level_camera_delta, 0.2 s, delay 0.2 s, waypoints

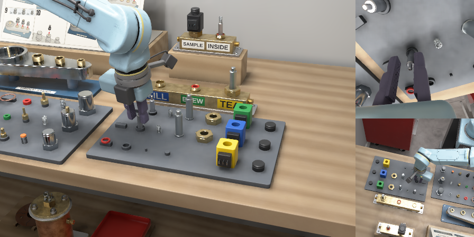R -85 454 828, 10 98 14, 83 0 -56, 21. Camera 496, -1 49 87, 100 3 0

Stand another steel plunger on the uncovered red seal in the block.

R501499500500500500487
